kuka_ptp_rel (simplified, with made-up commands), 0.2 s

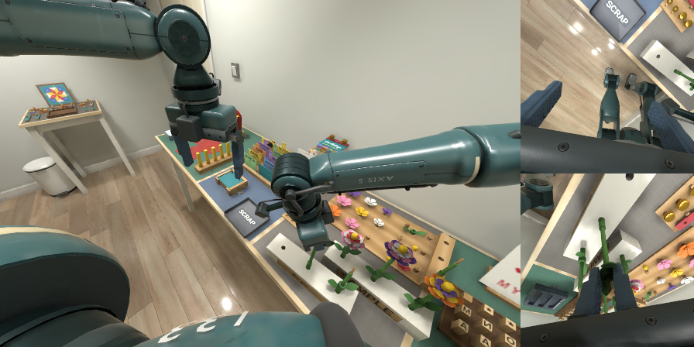R joints 106 4 -106 106 -84 94 167, 360 -20 182, 15 -36 -92, 93 38 0, 15. L joints -29 130 51 119 126 -85 54, 353 222 341, 0 0 -100, 0 -100 0, 110. Torso joints 430. Base. Camera 110 29 550, 74 27 -62, 34 -94 0

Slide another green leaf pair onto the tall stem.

R: PTP_REL {A1 -0.72, A2 -0.22, A3 -0.69, A4 -0.09, A5 -0.78, A6 -0.57, A7 0.26}
R: GRIP(13.8)
L: PTP_REL {A1 -0.03, A2 0.02, A3 0.00, A4 -0.05, A5 0.00, A6 0.00, A7 -0.03}
